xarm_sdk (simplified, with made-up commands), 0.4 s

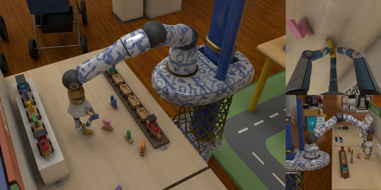R 615 103 870, 0 -1 -100, 99 -10 0, 22, tips 0 -19 146, 17 10 146, -17 10 147. Base. Camera 765 905 1796, -34 -63 -70, -88 47 0
arm.set_servo_cartesian([615.1, 103.4, 870.2, -179.9, 0.5, 84.1])
arm.set_gripper_position(134)
arm.move_thumb(0.0, -18.6, 146.4)
arm.move_index(17.0, 10.0, 146.1)
arm.move_middle(-16.8, 9.5, 146.6)
base.move(0.0, 0.0, 0.0)

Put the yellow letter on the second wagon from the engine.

arm.set_servo_cartesian([615.1, 103.3, 865.7, -180.0, 0.5, 84.1])
arm.set_gripper_position(68)
arm.move_thumb(0.0, -12.0, 146.4)
arm.move_index(13.1, 7.5, 146.1)
arm.move_middle(-10.8, 6.1, 146.7)
base.move(0.0, -0.1, 0.0)
